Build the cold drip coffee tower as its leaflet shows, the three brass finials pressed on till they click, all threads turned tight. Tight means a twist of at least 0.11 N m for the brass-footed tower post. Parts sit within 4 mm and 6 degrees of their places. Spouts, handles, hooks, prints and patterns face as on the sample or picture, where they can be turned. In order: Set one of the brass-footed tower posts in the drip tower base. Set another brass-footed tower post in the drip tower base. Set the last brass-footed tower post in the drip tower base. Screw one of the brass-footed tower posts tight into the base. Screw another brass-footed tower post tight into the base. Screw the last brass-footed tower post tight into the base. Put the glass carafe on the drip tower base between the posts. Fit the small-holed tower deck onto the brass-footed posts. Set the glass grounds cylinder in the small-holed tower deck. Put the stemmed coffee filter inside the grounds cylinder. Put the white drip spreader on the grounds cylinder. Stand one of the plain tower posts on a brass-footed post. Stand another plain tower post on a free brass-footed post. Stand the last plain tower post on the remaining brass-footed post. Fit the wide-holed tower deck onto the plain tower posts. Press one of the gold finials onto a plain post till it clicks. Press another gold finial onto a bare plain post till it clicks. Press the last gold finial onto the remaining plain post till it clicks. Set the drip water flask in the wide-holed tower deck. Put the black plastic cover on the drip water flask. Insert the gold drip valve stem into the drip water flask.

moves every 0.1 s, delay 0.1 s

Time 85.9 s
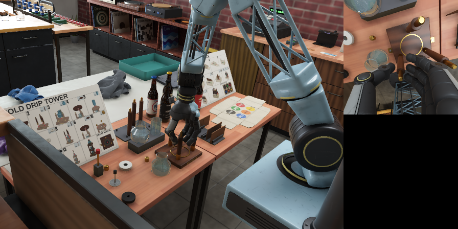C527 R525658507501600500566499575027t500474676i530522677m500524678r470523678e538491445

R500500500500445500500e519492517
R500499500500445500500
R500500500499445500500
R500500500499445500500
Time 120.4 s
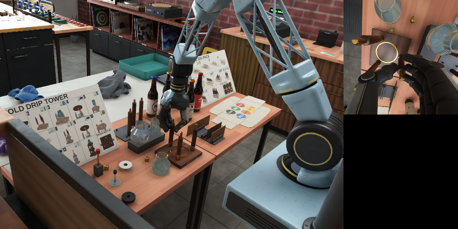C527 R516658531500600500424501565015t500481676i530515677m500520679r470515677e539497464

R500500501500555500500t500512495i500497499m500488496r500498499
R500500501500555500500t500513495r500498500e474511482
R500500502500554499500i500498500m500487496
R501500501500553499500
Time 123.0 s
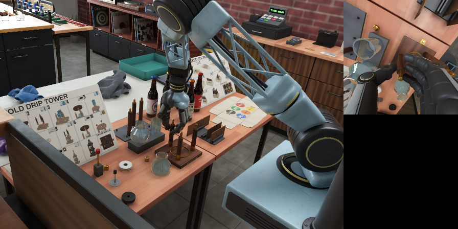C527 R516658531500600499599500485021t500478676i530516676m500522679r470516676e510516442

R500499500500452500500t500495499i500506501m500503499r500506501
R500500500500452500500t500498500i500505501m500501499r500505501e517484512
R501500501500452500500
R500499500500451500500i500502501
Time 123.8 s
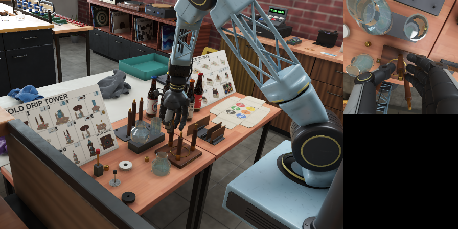C527 R516658531500600500520500598027t500474676i530523678m500524678r470523678e526503454

R501499500500449500500
R501499500500448500500e520491514
R500500500500447500500
R500500500500447500500
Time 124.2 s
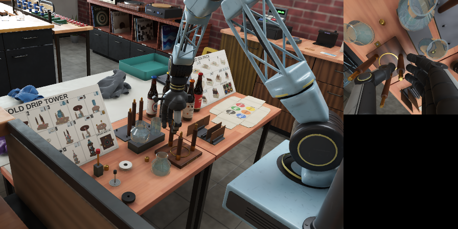C527 R516658531501600500456500590027t500474676i530523678m500524678r470523678e535499461

R500499501500447500500
R500500500500446500500
R500500500500446500500
R500500500500446500500e521495515
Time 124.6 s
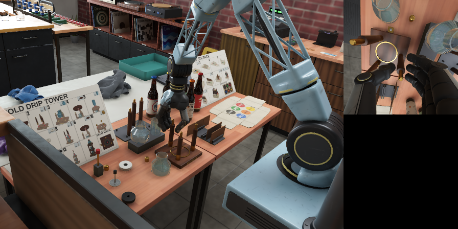C527 R516658531501600500406500533027t500474676i530523678m500524678r470523678e544496468

R501499500500445500500
R500500500499444500500
R500500500499444500500
R500500501500444500500e520499516
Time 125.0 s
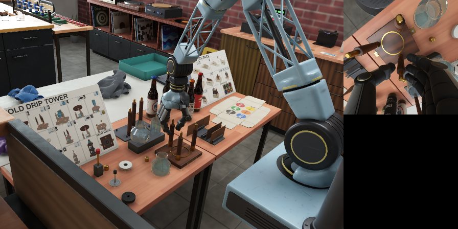C527 R516658531501600499410500456027t500474676i530523678m500524678r470523678e553494475

R500500500500443500500
R500499500500443500500
R501500500500443501500t500503500i500497500m500497500r500498500
R501500500500443501500t500505500i500495500m500495500r500496500e521501516
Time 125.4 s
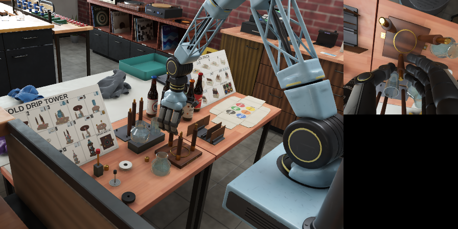C527 R516658531500600500471500404026t500474676i530523678m500524678r470523678e562494482

R501500500500452500500t500505500i500495500
R499500500500473500500t500505500i500495500m500495500r500496500
Rt500504500m500496500r500496500
Rt500507497i500497498m500496498r500498499
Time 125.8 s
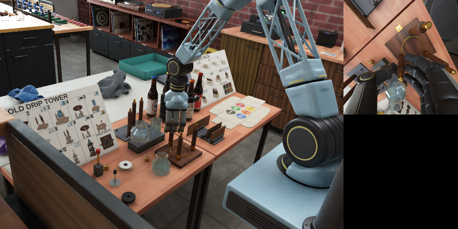C527 R516658531500600500516500401017t500479676i530517678m500519679r470518678e566495486

R500500500500500500500t500517492i500492496m500491496r500493497
Rt500522489i500490496m500488495r500491496
Rm500487495
R500499498500509500500t500520491i500494499m500484495r500494499
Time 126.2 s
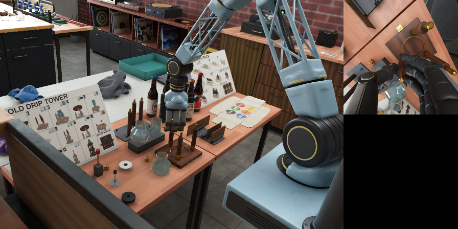C527 R516658532500600500515500401014t500483674i530507674m500520678r470509674e566495486

R501499498500530500500r500497500
R500499498500548500500t500518492i500499500m500484495r500499500
R500499498500557500500t500515494i500501501m500485496r500501501
R500499498500558500500t500513495i500503501m500487496r500503501
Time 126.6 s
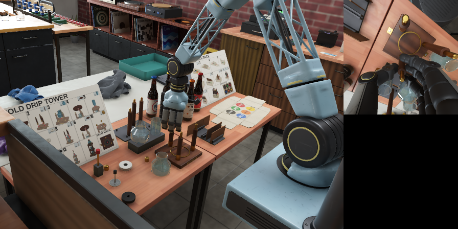C527 R516658532500600499461499408014t500483674i530506674m500521678r470508674e561494482

R499499498500558500500t500511496i500503501m500489497e475500480
R499499499500558500500t500509496i500504501m500490497r500504501
R498500499500559499500t500508497
R498500500500558499500t500507497i500503501r500503501
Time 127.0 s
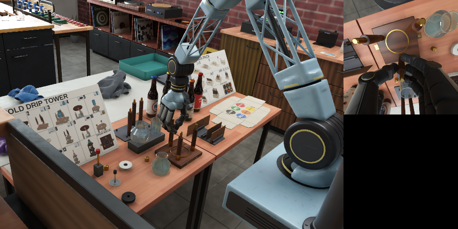C527 R516658531500600499403500476015t500482675i530510675m500520678r470512675e552494474

R498500500500557500500
R499500500500556500500t500509497
R499500501500556500500t500511496i500499500m500490497r500499500e475506481
R499500501500555500500
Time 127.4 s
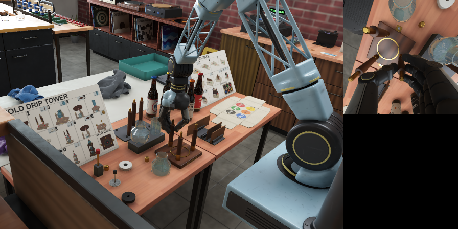C527 R516658531500600499415500552015t500482675i530511676m500520678r470513676e543496467

R499500501501555500500t500511496m500489497
R500500502500555499500t500510496
R500500501500555499500m500490497
R500500502500555500500t500508497i500501500r500501500e474511482
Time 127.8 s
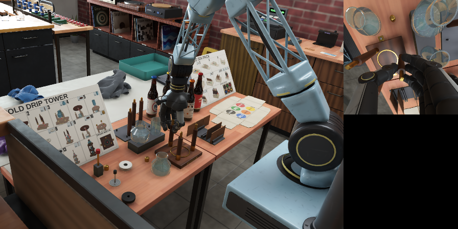C527 R516658531501600499466501594015t500482675i530510676m500520678r470512676e534499460

R500500502501555500500m500491497
R500500501500554500500
R501500501500553500500
R501501501500553500500t500509497
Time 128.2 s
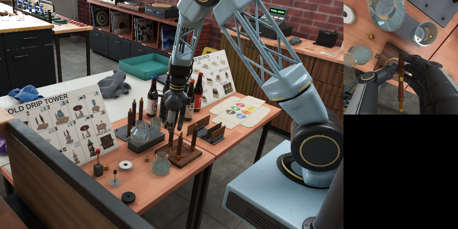C527 R516658531500600499541501591015t500481675i530511676m500519678r470513676e525504453

R501500501500552499500e476517483
R501500501500551499500t500510496m500490497
R502501501500550500500
R502500500500549500500e479518486
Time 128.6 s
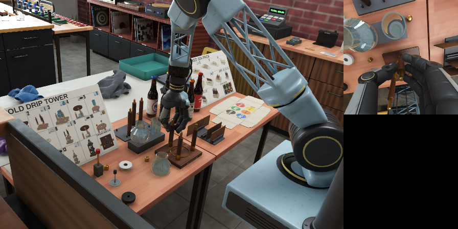C527 R516658531500600499595500532015t500481675i530511676m500519678r470513676e516510446

R502501500500548500500t500510497
R501501500500548499500m500491497
R502500500500548500500
R501501499500539500500t500510496e485517489
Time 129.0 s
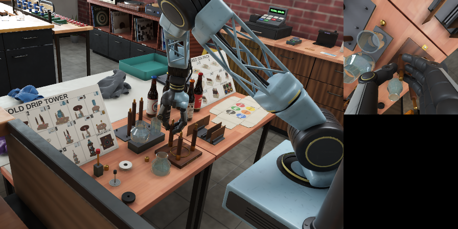C527 R516658531500600499596500473015t500481676i530511676m500519678r470513676e509517441

R501501499500521500500t500508497m500491497
Ri500501501m500492497r500501501
R501501499500501500500t500507498
hold
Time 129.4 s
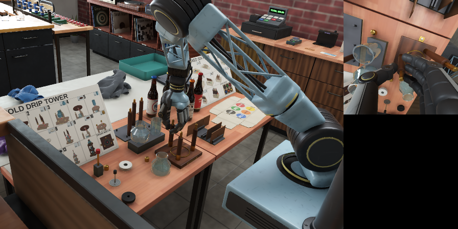C527 R516658531500600500590500456015t500481676i530512677m500519678r470514677e507520439

Rt500506498
R501500499t500503499m500496499
Rt500501500m500499500
R501499499t500499500m500501500
R501500499i500501500r500501500
R501500499500491500500i500502500m500501500r500502500
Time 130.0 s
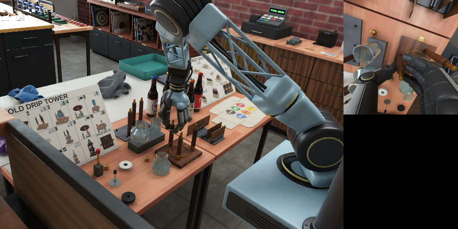C527 R516658531500600500590500456018t500479676i530512677m500520679r470514677e507520439

R501500500500473500500t500500499m500502500
R501500500500459500500t500496499i500505500m500505500r500505500
R501500500500453500500t500494500i500509501r500507501e516484512
R500500500500452500500t500495500m500502500
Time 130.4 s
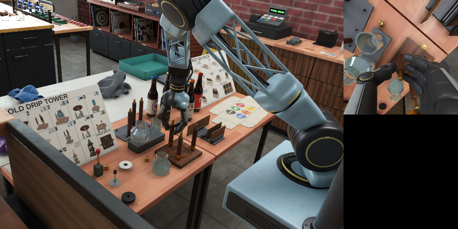C527 R516658531500600500600500504025t500476676i530517677m500524679r470519677e512514443

R499500500500452500500t500497500i500506501r500504501
R500499500500451500500t500499500r500503501
R500499500500451500500t500501500
R500499500500451500500t500501500i500501500e519486514
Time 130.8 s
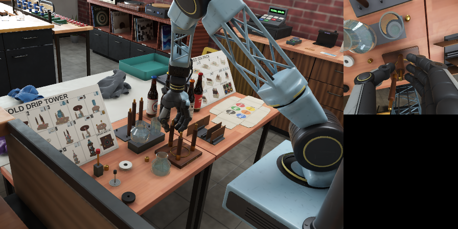C527 R516658531500600500574500567028t500473676i530523678m500525679r470523678e520507449

R500500501500450500500i500501500
R500500500500449500500m500499500
R501499500500449500500
R501499500500449500500e521489515
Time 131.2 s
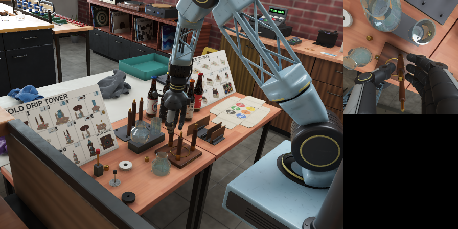C527 R516658531501600500502500600027t500474676i530523678m500524679r470523678e529502456

R500500500500448500500
R500500500500448500500
R500500500500447500500
R501499500500446500500
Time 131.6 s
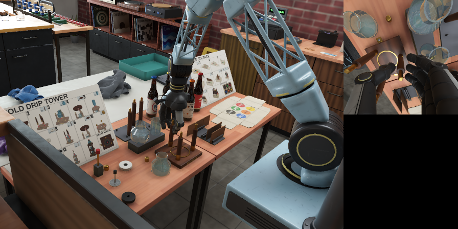C527 R516658531500600500432500574027t500474676i530523678m500524679r470523678e537498463

R500500500500446500500e521494516
R500500500500446500500
R500500500499446500500
R501499500499445500500
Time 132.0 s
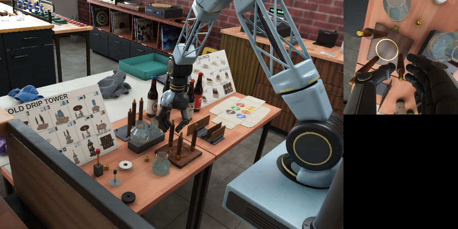C527 R516658531500600500400501505027t500474676i530523678m500524679r470523678e546495470

R501500501500445500500e521497515
R500500500500444500500
R500500499500443500500
R500499500500443500500
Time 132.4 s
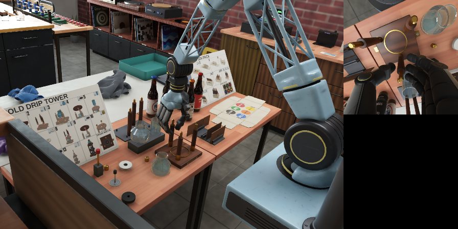C527 R516658531501600500421500438027t500474676i530523678m500524679r470524678e555494476

R500500500500443500500e521499516
R500500500499443500500t500503500i500498500m500496500r500497500
R500500500499443500500t500505500i500495500m500494500r500494500
R501500501500452501500t500505500m500494500e518501513
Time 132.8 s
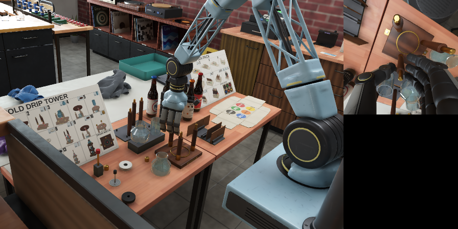C527 R516658531501600499501499400020t500477676i530521678m500520679r470520678e564495484

R500500500500473501500t500505500i500495500m500495500r500495500
Rt500502499i500500499m500497499r500499499
Rt500509496i500497498m500494497r500496498
Rt500517492i500493497m500490495r500492496
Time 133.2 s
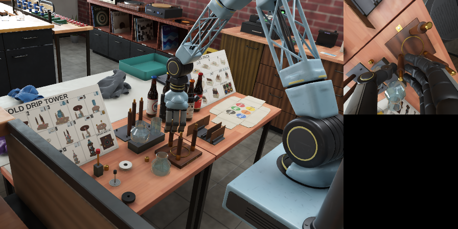C527 R516658531500600499516499401016t500480675i530518677m500519679r470517677e566495485

R500500500500509500500t500520491i500491497m500487495r500490496
R500499499500529500500t500522490i500491497m500485494r500491497
R500499499500548500500t500520491m500484494
R500499498500557500500m500482494
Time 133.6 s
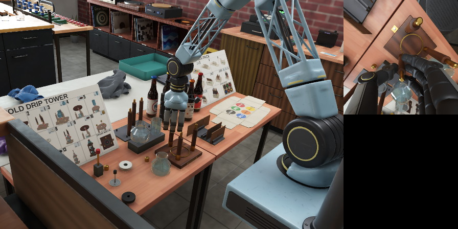C527 R516658532500600499480499402014t500483674i530508674m500520678r470506674e562495483

R500499498500558500500t500517493i500499501m500483495
R499499498500558500500t500514494i500501501m500483495r500501501e475499480
R498499499500558499500t500512495i500502501m500484495r500502501
R498499499500558499500t500510496i500503501m500487496r500503502
